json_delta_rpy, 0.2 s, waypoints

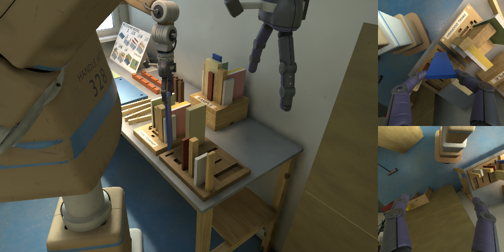R 391 -122 576, 0 0 -100, 0 100 0, 126, tips 0 -74 146, 0 74 147. L 262 430 273, 2 -4 -100, 33 94 -3, 51, tips 0 34 145, 0 -34 146. Base. Camera 185 -550 779, 14 83 -55, 99 -15 1

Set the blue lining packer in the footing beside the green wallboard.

{"right": {"position": {"x": -0.5, "y": 0.2, "z": 0.2}, "rotation": {"roll": -0.1, "pitch": 0.0, "yaw": 0.0}}, "left": {"position": {"x": -50.0, "y": 40.7, "z": -0.3}, "rotation": {"roll": -1.0, "pitch": 0.3, "yaw": 13.8}, "grip": 0.29, "thumb": {"thumb_x": 0.0, "thumb_y": -31.3, "thumb_z": -11.1}, "index": {"index_x": 0.0, "index_y": 46.1, "index_z": -20.2}}}
